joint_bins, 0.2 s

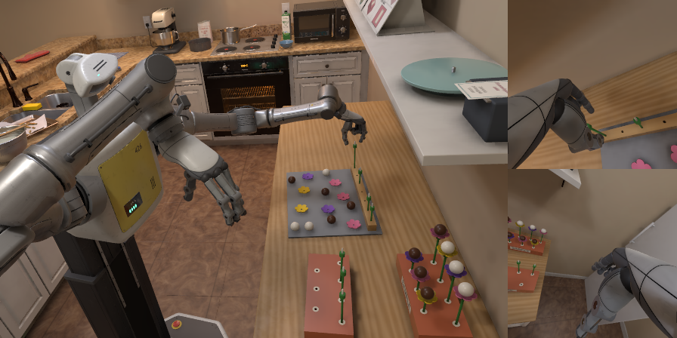R joints 111 76 -64 120 -88 103 -95, 464 -197 1348, 0 0 -100, 95 -32 0, 104, tips 9 -10 133, 25 112 135, 7 113 135, -11 113 131. L joints 28 61 -8 72 45 -68 28, 659 708 1002, 0 -1 -100, -87 -50 1, 28, tips 14 -20 134, 16 -81 135, 7 -47 80, -11 -44 71. Torso joints 798. Base. Camera 754 -713 1776, -31 79 -53, 95 30 -11

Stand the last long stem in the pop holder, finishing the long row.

128 128 128 128 128 128 128 255 128 128 128 128 128 128 128 128 128 128 128 128 138 129 126 102 133 137 114 68 128 128 128 128 128 128 128 128 128 128 128 128 128 128 128 128
